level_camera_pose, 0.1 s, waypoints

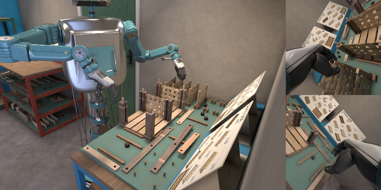R -155 376 748, 0 100 0, 92 0 -40, 50, tips 15 14 125, 21 79 126, 4 79 126. L 278 447 1249, 19 98 -7, -31 13 94, 26, tips 15 -27 124, 23 -67 125, 6 -68 125. Base. Camera 655, 1 43 91, 100 -2 0
R461594437500600500592500460050t500500500i500500500m500500500 L570612562519598493469513594026t500500500i500500500m500500500 B500500500

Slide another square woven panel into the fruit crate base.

R461594437500600500592500461049 L576613567510599498441507581025
